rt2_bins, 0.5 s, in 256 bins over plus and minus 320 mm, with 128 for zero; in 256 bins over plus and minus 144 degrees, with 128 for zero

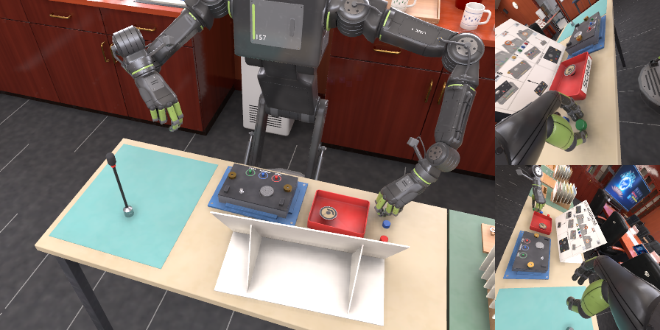R 498 -176 1085, 0 0 -100, 50 87 0, 31, tips 15 24 124, 24 70 125, 6 70 125, -10 40 66, -21 40 59. L 384 438 815, 0 0 -100, -58 82 0, 23, tips 15 -27 124, 24 -65 125, 7 -66 125, -10 -40 66, -21 -40 59. Base. Camera 1280 328 1789, -68 -25 -69, -32 95 -2

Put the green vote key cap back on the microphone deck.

0 128 128 128 128 128 128 172 128 128 128 128 128 128 128 128 128 128 128 128 128 128 128 128 128 128 128 128 128 250 128 126 128 128 130 128 128 130 128 128 128 128 128 128 128 128 128 128
